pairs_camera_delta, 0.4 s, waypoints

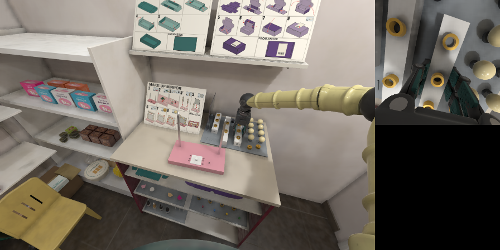R 333 46 952, 0 78 63, 95 20 -24, 39. Base. Camera 676, 0 -78 -63

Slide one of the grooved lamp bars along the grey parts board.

position x=+0 y=+0 z=+0 rotation rx=+0.1 ry=-0.3 rz=-0.4 grip=+12 | base forward=+0 left=+0 turn_left=+0.0
